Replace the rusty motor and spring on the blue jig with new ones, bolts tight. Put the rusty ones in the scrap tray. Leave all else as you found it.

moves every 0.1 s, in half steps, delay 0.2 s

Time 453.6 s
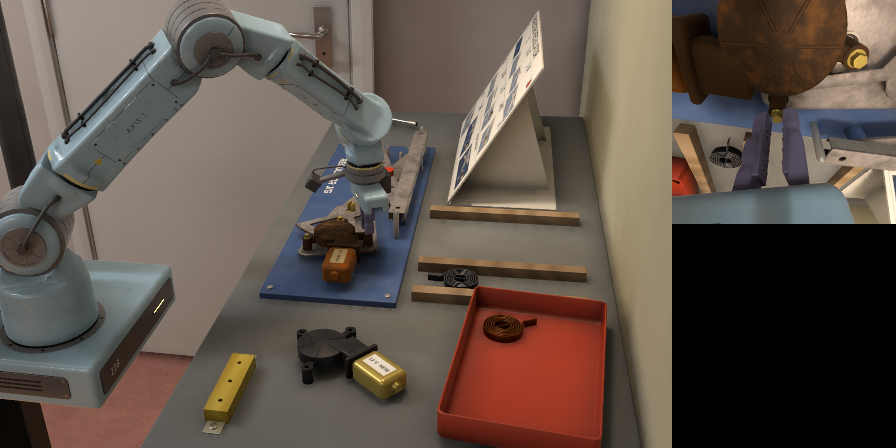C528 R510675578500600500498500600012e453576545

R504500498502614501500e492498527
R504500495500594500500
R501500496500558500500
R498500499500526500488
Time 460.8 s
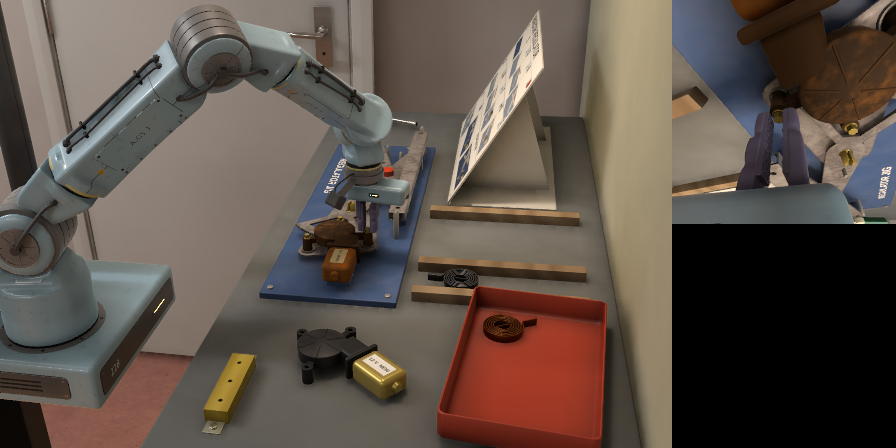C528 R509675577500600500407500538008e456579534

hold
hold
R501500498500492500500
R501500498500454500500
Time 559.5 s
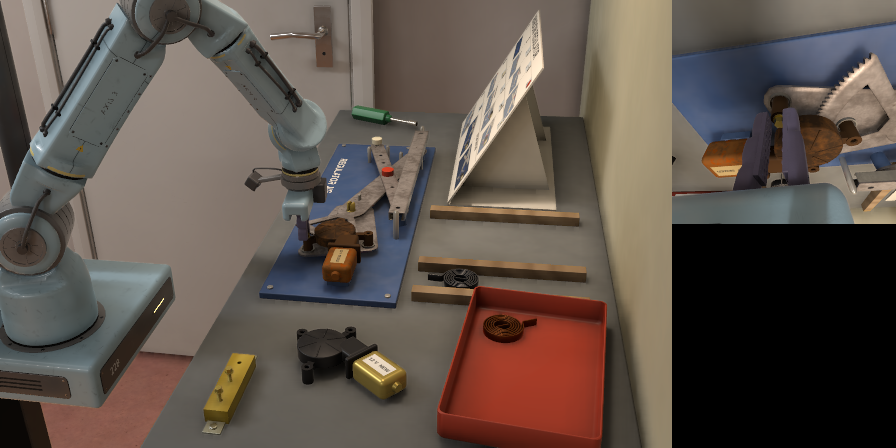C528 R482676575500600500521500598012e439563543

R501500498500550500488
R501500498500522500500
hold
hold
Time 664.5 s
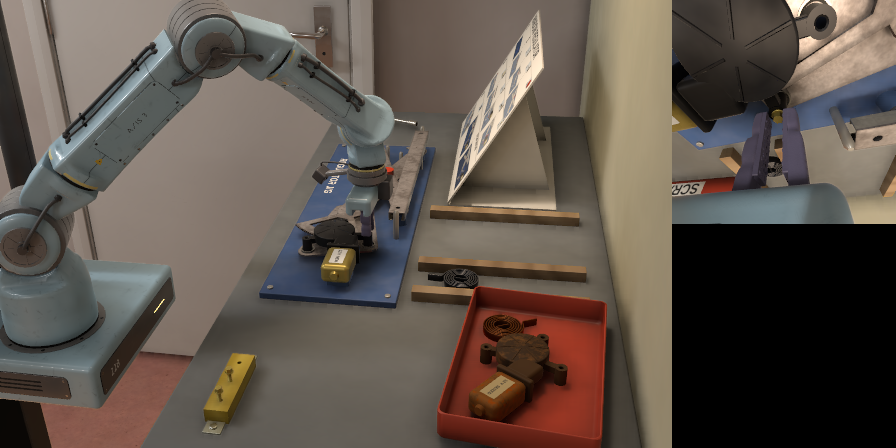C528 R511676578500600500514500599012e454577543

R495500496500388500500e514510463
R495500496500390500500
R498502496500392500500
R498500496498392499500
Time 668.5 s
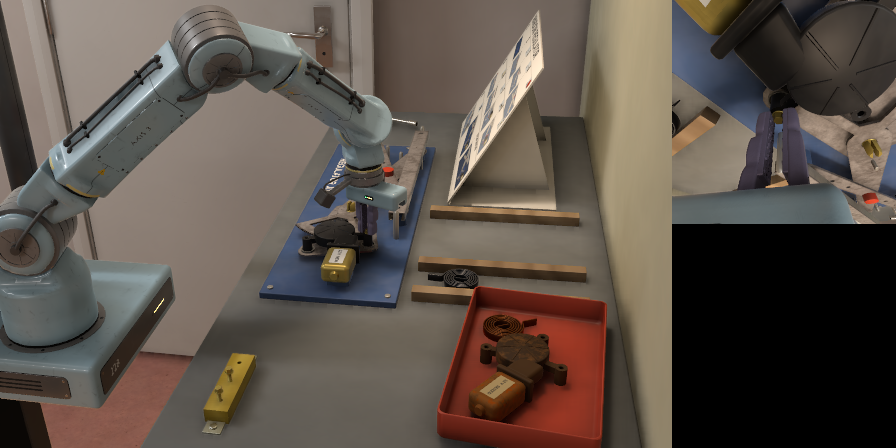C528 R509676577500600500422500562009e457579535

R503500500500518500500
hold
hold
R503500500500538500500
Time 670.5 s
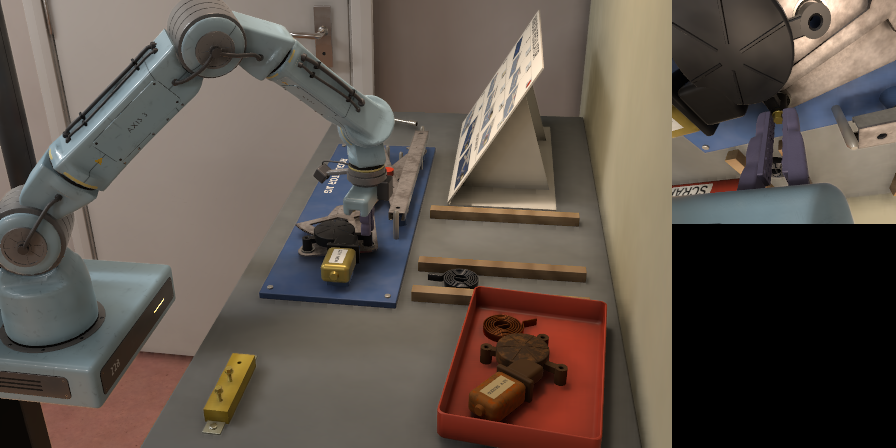C528 R511676577499600500537500593009e453577545

R500500497500500500500
R500500497500506500500
R501500498500538500500
R502500497500568500500
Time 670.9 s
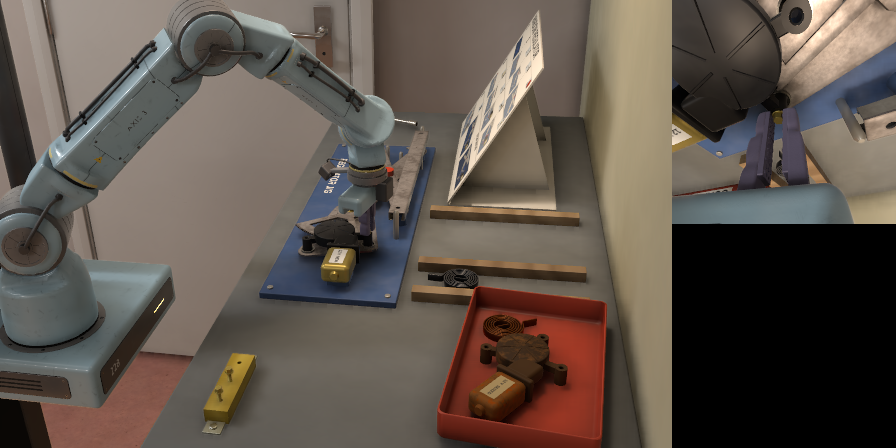C528 R511676577499600500544500590009e453577545

R501500498500552500500
hold
hold
hold
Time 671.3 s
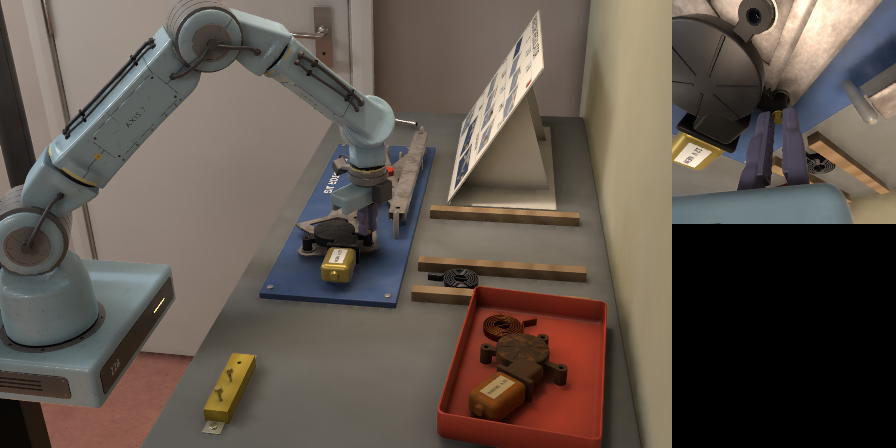C528 R511676577499600500572500569009e452576549

R500500497500538500500
R501500496500572500500e493498515
R500500497500552500500
R498500499500518500500
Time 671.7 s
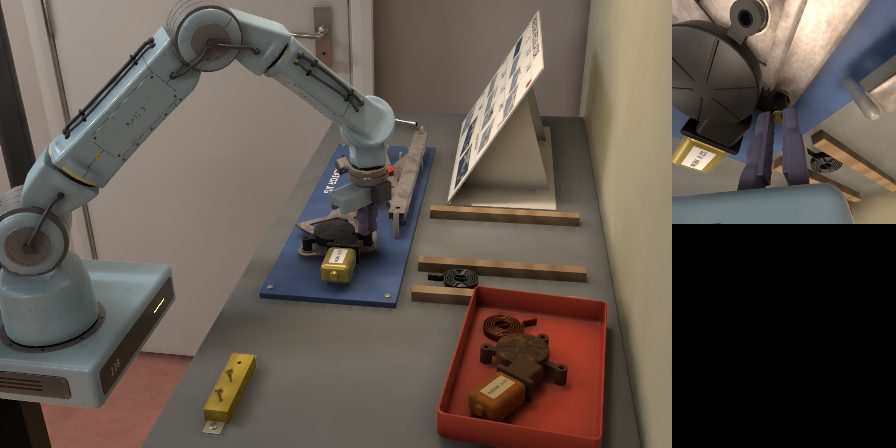C528 R511676577499600500579500561009e452576550

R498500499
hold
R498500499500502500510
hold
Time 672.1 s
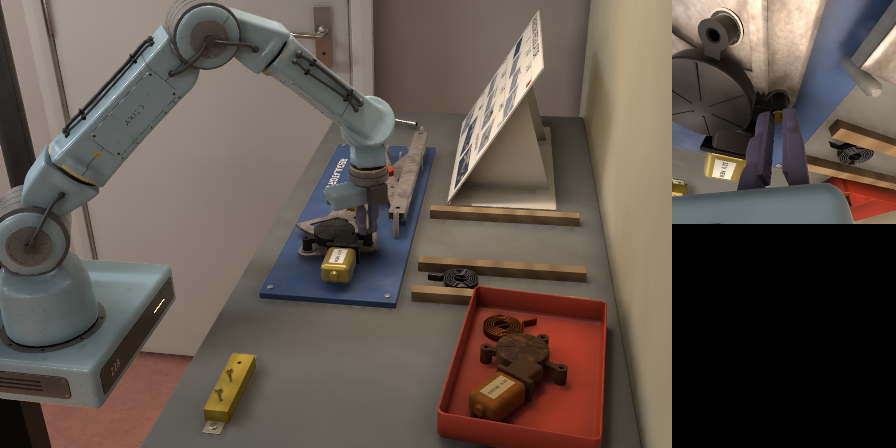C528 R511676577500600500591500541009e451576551

R498500499500494500500
R498500503499452502500
R498500506499408502500
R496500505500388500492
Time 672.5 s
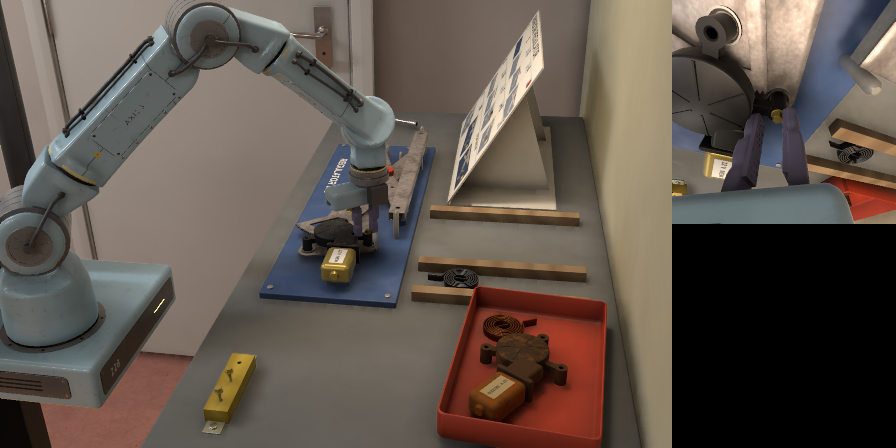C528 R512676577500600500589500546019e452576550

R496500502500386500500
R493500502500384500500
R494500501500384500500
R496500499500386500500e512508461
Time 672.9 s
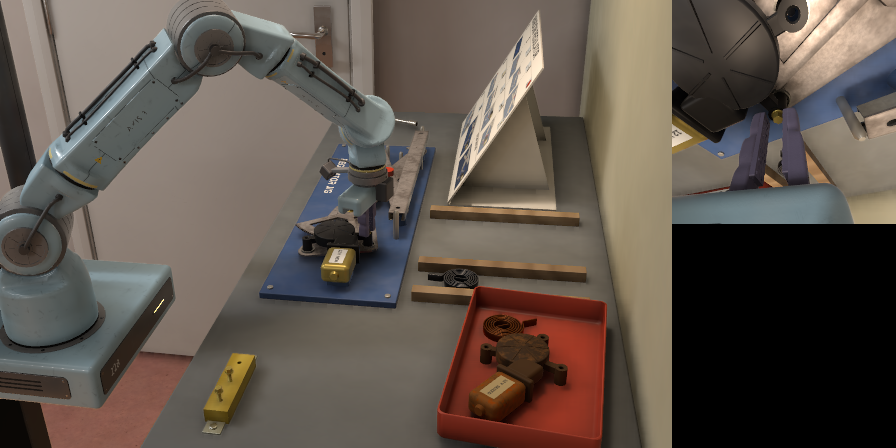C528 R511676577499600500536500593011e454577545

R496500499500386500500
R495500496500388500500
R495500496501388498500
R497500498500390500500
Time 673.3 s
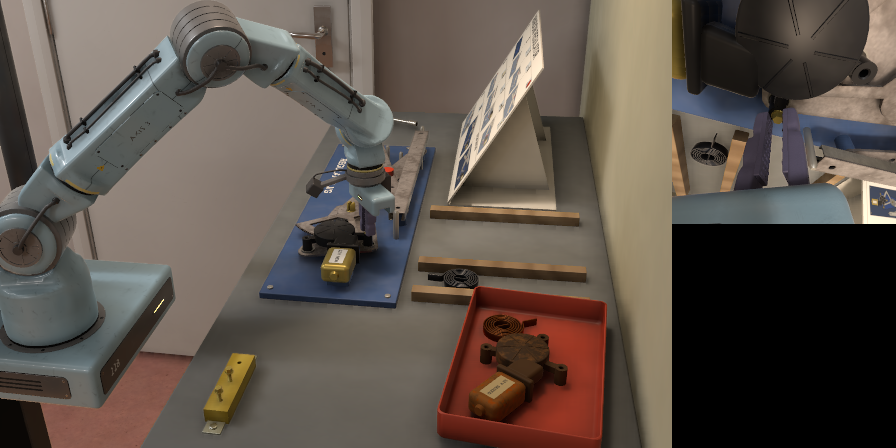C528 R510676577499600500442500581011e457579535

R498500496500392500500
R499500494500394500500
R501500493500396500500e513516467
R502500497500418500500
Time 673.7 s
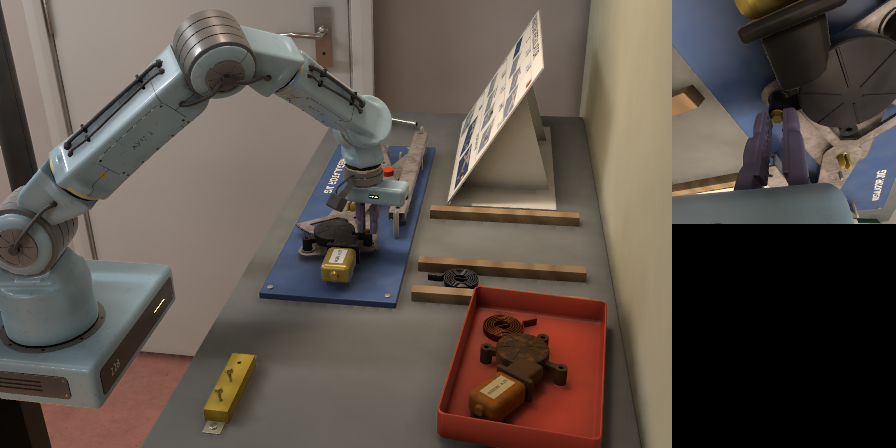C528 R509676577500600500401500512011e459581529

R503500500501450498488
R502500501500478500500
R502500501500494500500
hold
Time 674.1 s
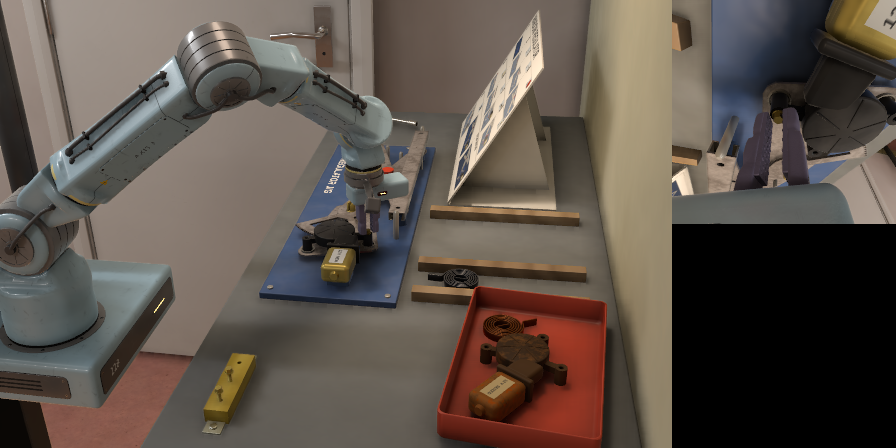C528 R509676576500600500407500462011e460583525

hold
hold
hold
hold
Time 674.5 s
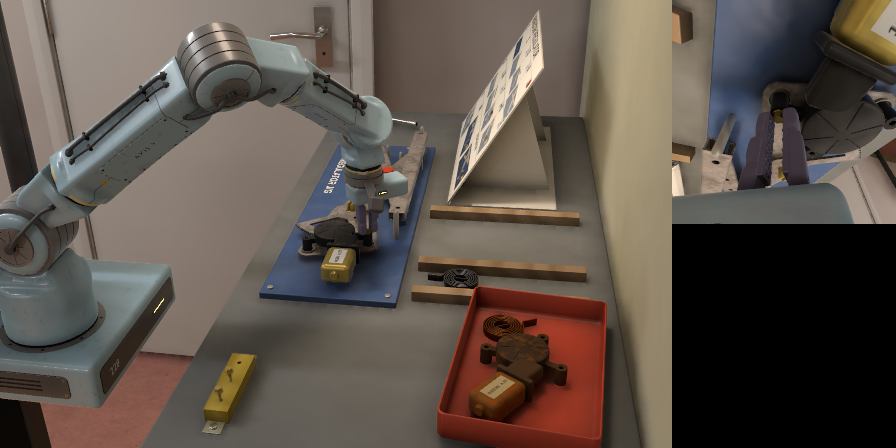C528 R509676576500600500409500460009e460583525

R502500501500538500500
R500500503500572500500
R500500503500554500500
hold
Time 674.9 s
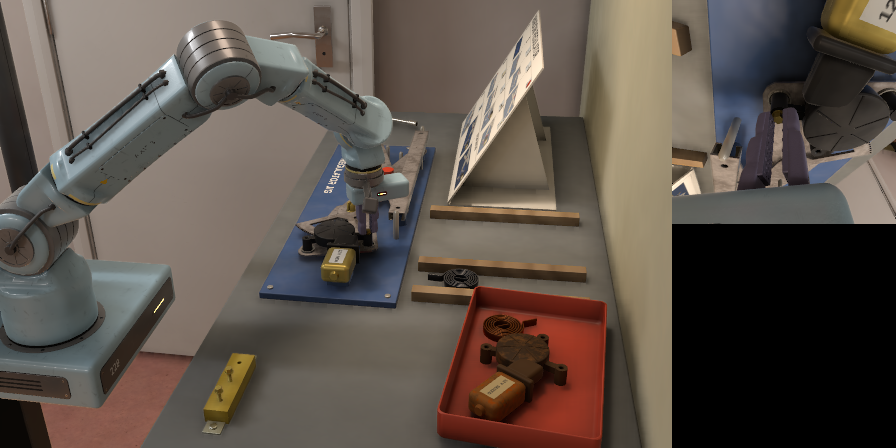C528 R509676576500600500401500485009e460582527

hold
hold
R502500501500538500500
R500500503500572500500
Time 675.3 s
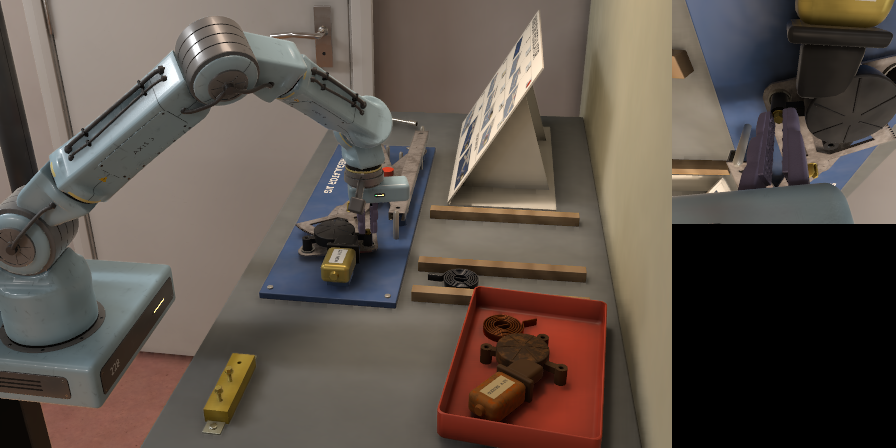C528 R509676576499600500400499493008e459582528

R500500503500552500500
R502500501500520500500
hold
hold
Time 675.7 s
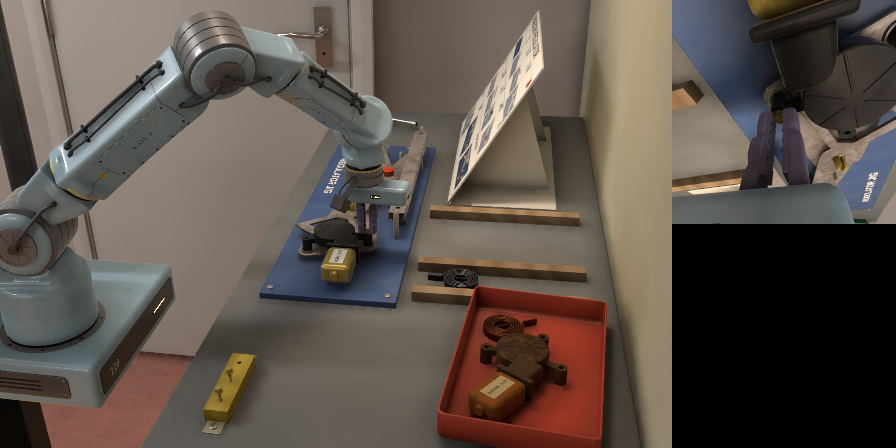C528 R509676577500600500404499527008e458580530

R500500503500546500500
R502500504500588500500e494492521
R503500502500586500500
R502500501500564500500
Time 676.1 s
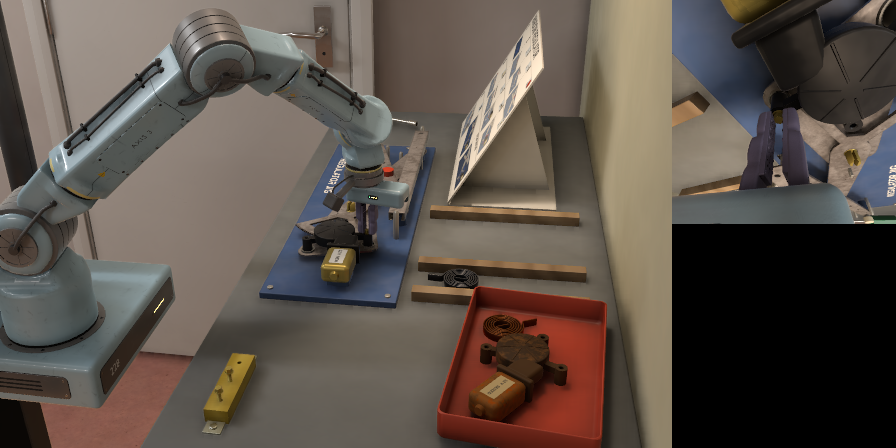C528 R509676577500600500412500548008e458580532

R503500500500534500500
hold
hold
R501500498500502500510
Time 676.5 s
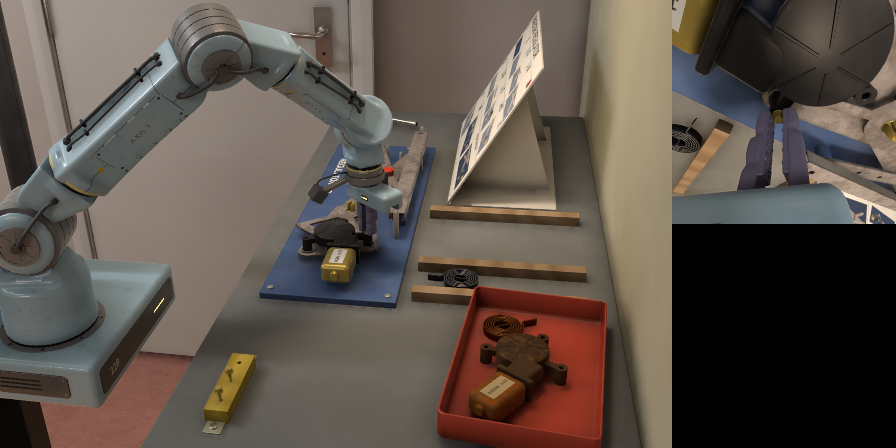C528 R510676577500600501437499578009e457579535

hold
hold
R500496500
R500490500
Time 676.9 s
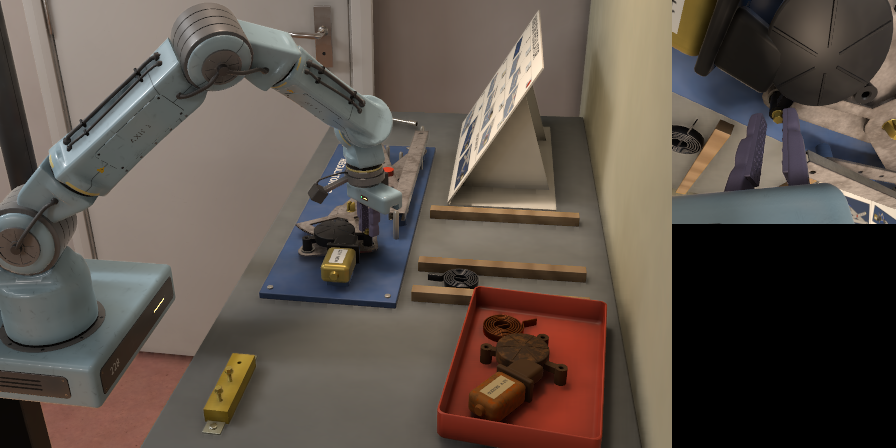C528 R510676577500600501438499578019e457579535

R500468497498498499492
R494452488500500500496
R473458453500508500500
R452480415500516500500
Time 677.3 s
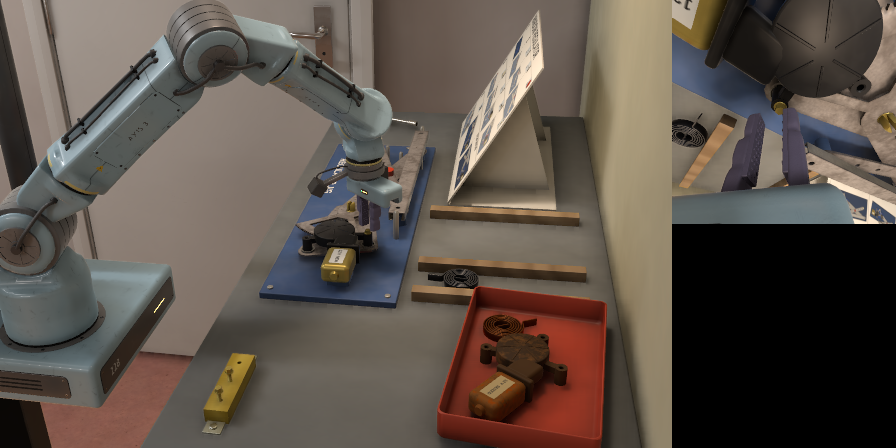C528 R509670576500600500438500578015e454575534

R443494397500520500500
R444498396500520500500
R444500396499520502500
R443500394499518502500
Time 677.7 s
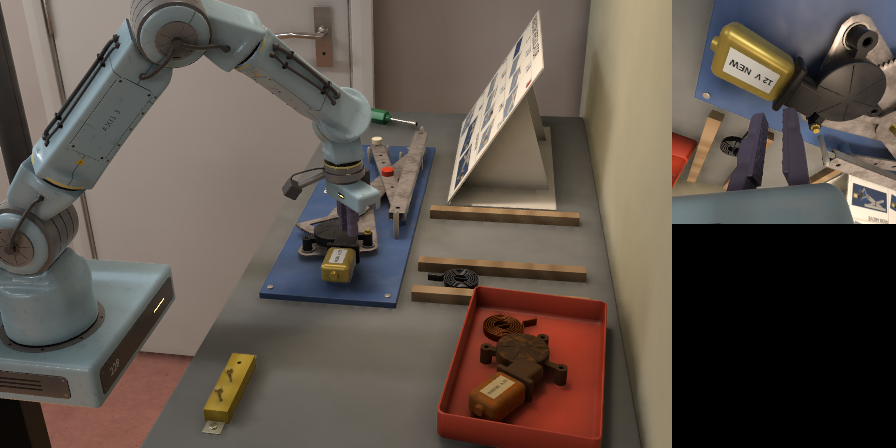C528 R498667556500600500449500586015e442565524

R443500394500518500500e446472453
R443500397500520500500e446476455
R443500394500520500500
R444500396499518502500
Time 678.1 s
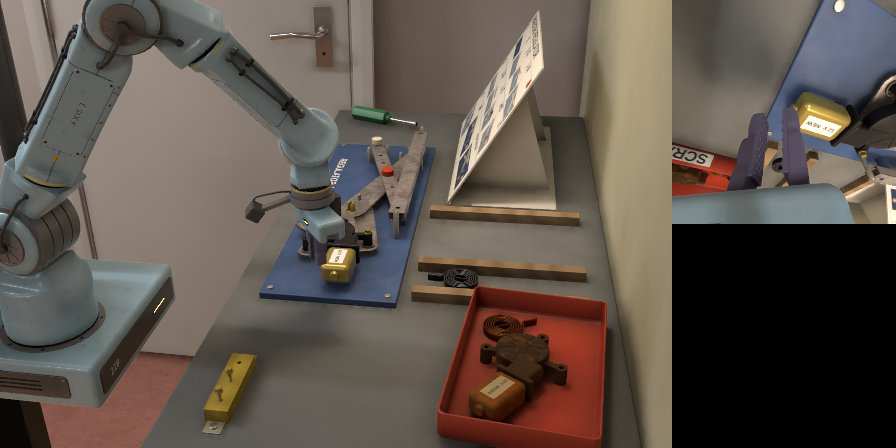C528 R487667536500600500460500592015e433560516

R443500397499520502500
R443502397500520500500
R444500396500520500500
R444502396500520500500
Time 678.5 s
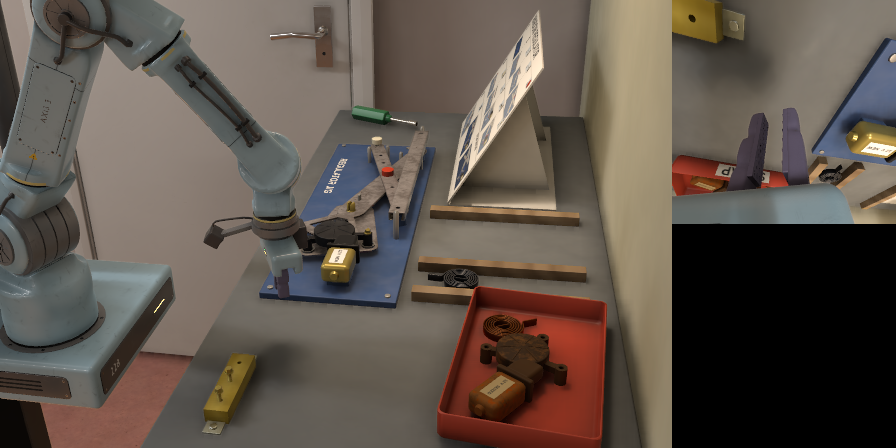C528 R474667513500600500475500597015e422555509

R445510398499520502500
R450520408499518502500
R466534436500512500500
R483538469
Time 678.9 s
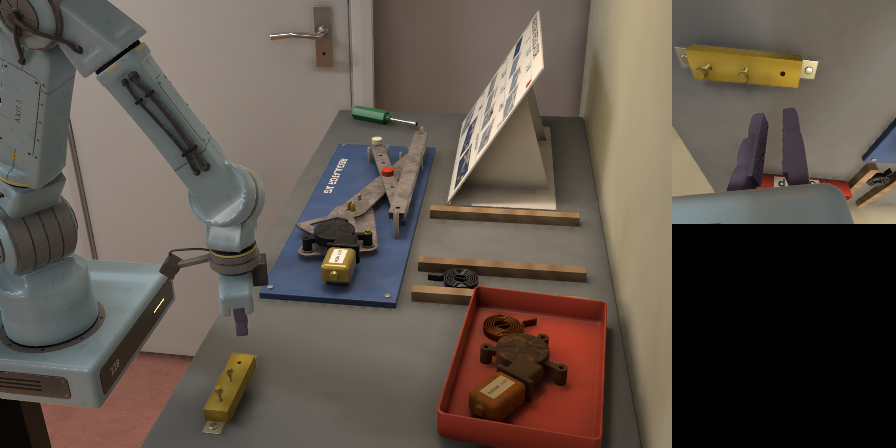C528 R462669490500600500490500599015e413554502

R496524492
hold
R500500500
hold
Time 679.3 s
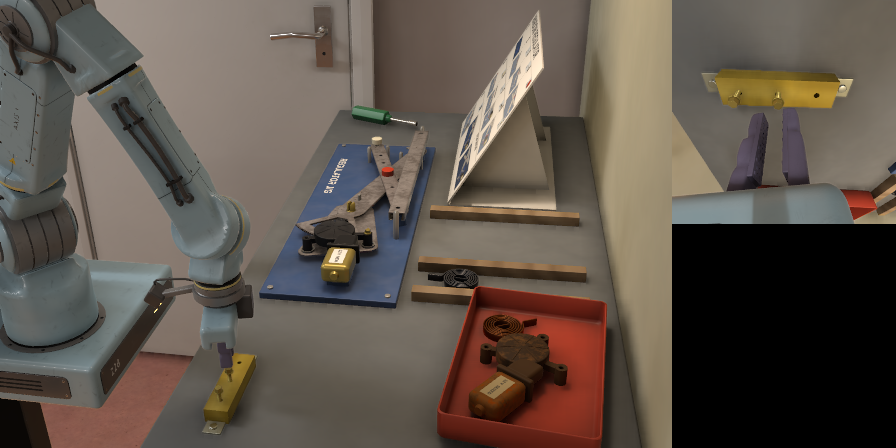C528 R459675484500600501493499600015e414556496

R502502501
R502512501
R502524501500498500500
R502524501
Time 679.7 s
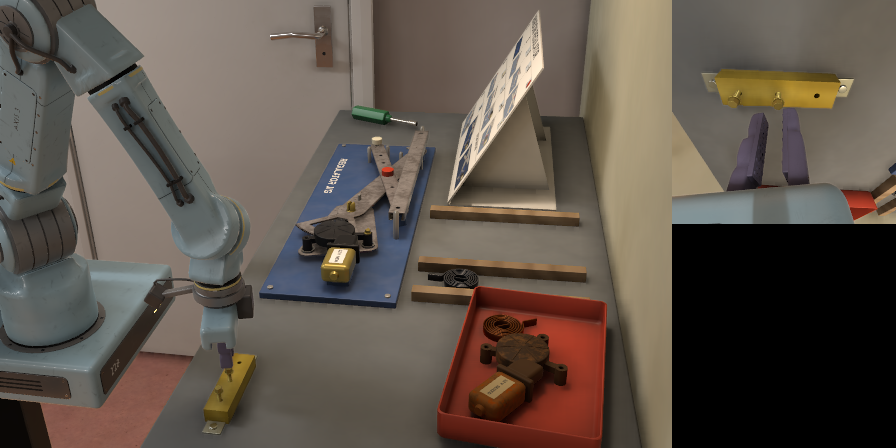C528 R459675484500600500493500600015e414556496

R500516500
R500508497
R501506496
R500502497
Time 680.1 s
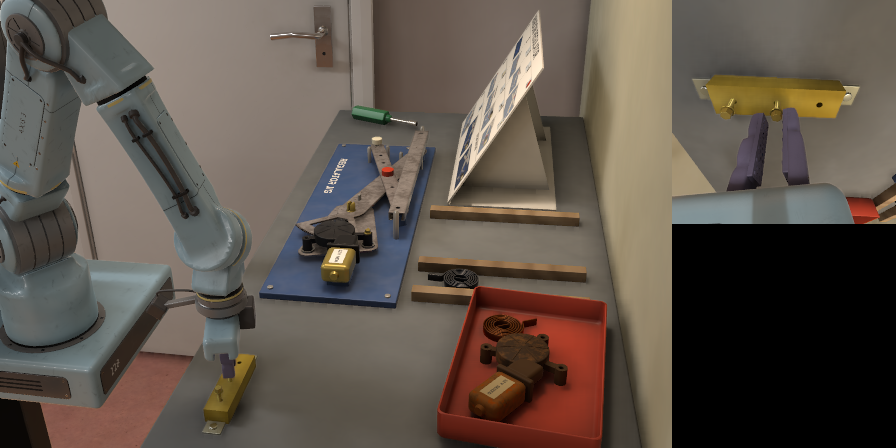C528 R459680484500600500492500600015e418558494

hold
R500500500500500500484
hold
hold
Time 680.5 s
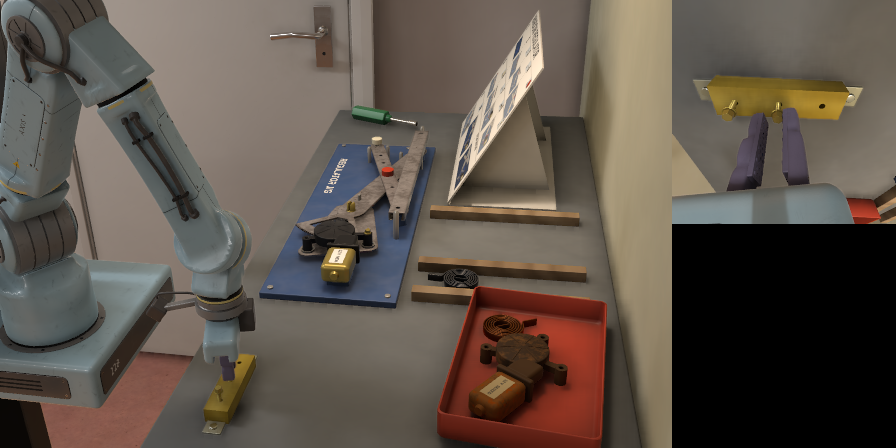C528 R459680484500600500492500600015e418559494

hold
hold
hold
hold
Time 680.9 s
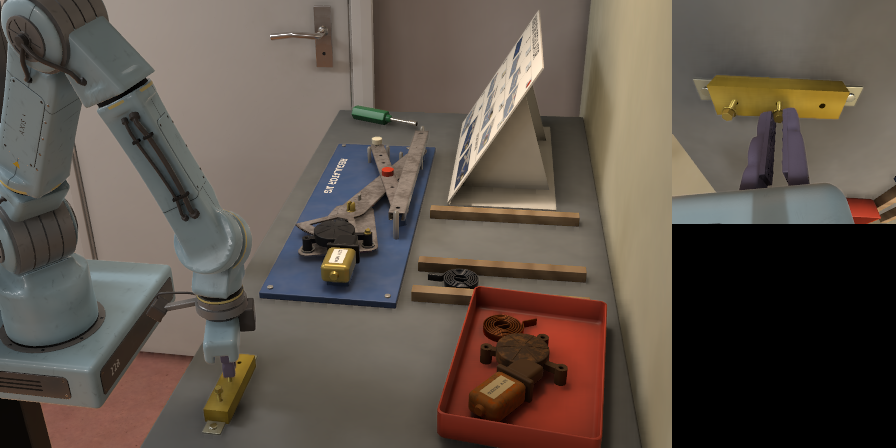C528 R459680484500600500492500600008e418559494

hold
R500480500
R500456503
R503428515
R511414531500496500500
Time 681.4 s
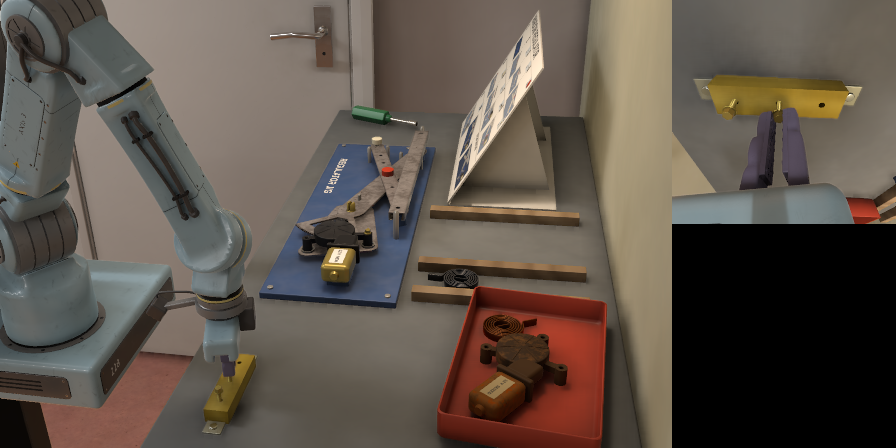C528 R459677484500600500492500600008e415556496

R519430553500474500500
R526458574502450501500
R534482590500438503500e506496518
R537494602500438500500
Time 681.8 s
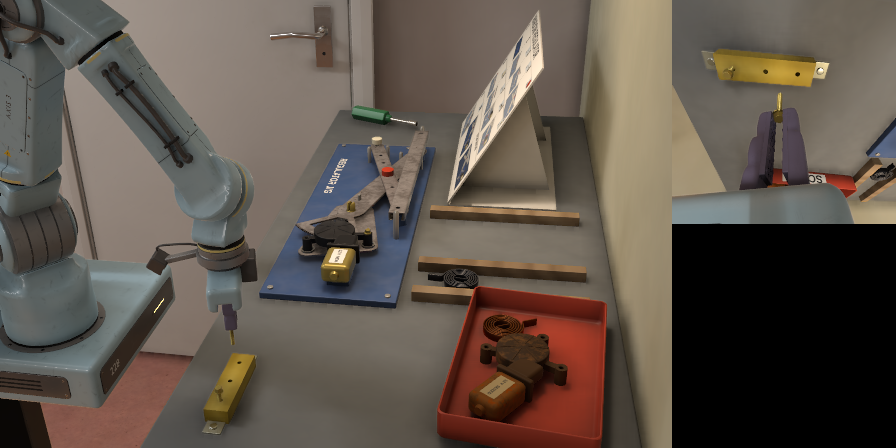C528 R462661492500600500479500598008e407551506

R539500606500438500500
R539500609500438500500
R539500606501440498500
R539500606501440498500
